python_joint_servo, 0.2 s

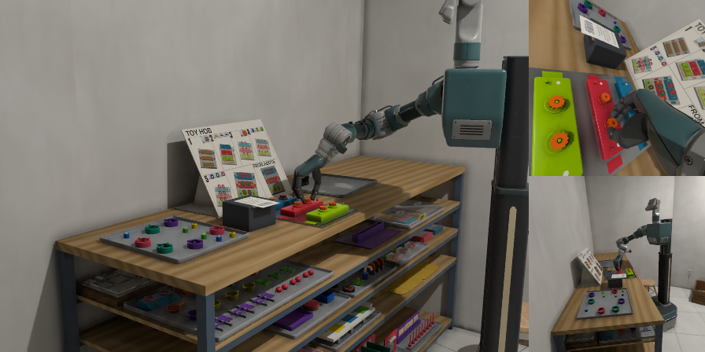R joints 61 34 -81 109 37 -66 52, 516 17 46, -1 -1 -100, 89 46 -1, 16, tips 15 30 124, 24 62 125, 7 60 126, -10 42 59, -22 41 54. Torso joints 687. Base. Camera 139 1825 484, 27 -94 -20, -96 -28 0
arm.servo_j([1.072, 0.602, -1.418, 1.905, 0.653, -1.148, 0.901])
arm.gripper.move(0.016)
arm.move_thumb(0.015, 0.030, 0.124)
arm.move_index(0.024, 0.062, 0.125)
arm.move_middle(0.007, 0.060, 0.126)
arm.move_ring(-0.010, 0.042, 0.059)
arm.move_little(-0.022, 0.041, 0.054)
torso.move(0.687)
base.move(0.000, 0.000, 0.000)

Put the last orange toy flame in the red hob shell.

arm.servo_j([1.071, 0.602, -1.419, 1.905, 0.651, -1.147, 0.902])
arm.gripper.move(0.001)
arm.move_thumb(0.015, 0.034, 0.123)
arm.move_index(0.023, 0.060, 0.125)
arm.move_middle(0.006, 0.058, 0.125)
arm.move_little(-0.021, 0.041, 0.054)
